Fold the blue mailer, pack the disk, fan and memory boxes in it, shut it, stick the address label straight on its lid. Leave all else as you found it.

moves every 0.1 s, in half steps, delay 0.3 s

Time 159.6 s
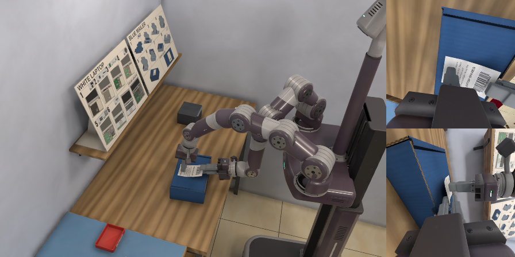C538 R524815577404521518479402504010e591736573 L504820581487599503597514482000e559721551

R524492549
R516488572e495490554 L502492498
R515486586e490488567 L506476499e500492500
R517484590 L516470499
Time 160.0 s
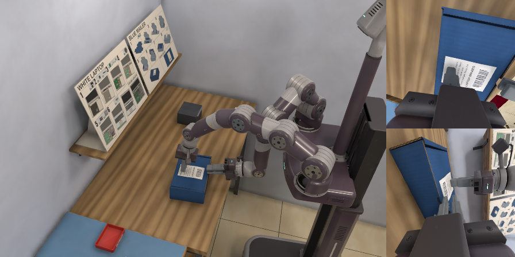C538 R532815578404521518479402504010e594735572 L504820581487599503597514482000e559722551

R517484590 L534482494
R517484588e473490583 L540492493e508480499
R515486588e476492589 L540500491
R510488569 L532508493
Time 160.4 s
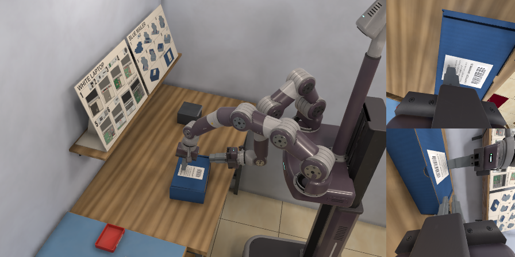C538 R535813596404521517479402504010e592732586 L505817581487599503597514482000e561718550

R506494534 L517516497
R505498507 L509520497
L503516496
L502510498
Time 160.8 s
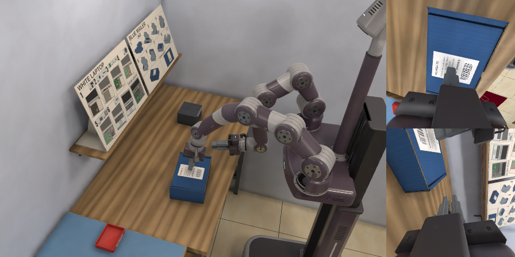C538 R538810614404521517479402504010e588729603 L513817580486599503597514482000e564712550

hold
L502492498
L504476499
L515468497
